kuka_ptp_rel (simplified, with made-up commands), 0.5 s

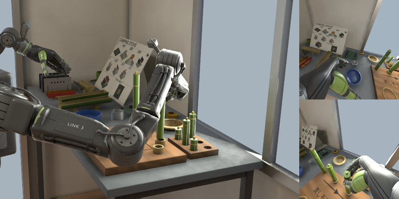R joints 66 49 -32 89 81 -79 41, 569 -234 203, -1 61 -80, 100 1 -1, 18, tips 15 29 124, 21 63 126, 4 60 125, -10 40 66, -21 39 59. L joints 39 69 -8 124 81 -73 72, 450 250 216, 17 -68 -71, -97 -25 1, 96, tips 15 12 123, 21 -106 124, 4 -106 125, -13 -107 122, -28 -104 102. Torso joints 249. Base. Camera -388 -1268 582, 63 73 -27, 76 -65 2

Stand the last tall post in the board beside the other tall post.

R: PTP_REL {A1 -2.05, A2 0.31, A3 -0.12, A4 0.89, A5 -0.62, A6 1.37, A7 -0.23}
R: GRIP(3.3)
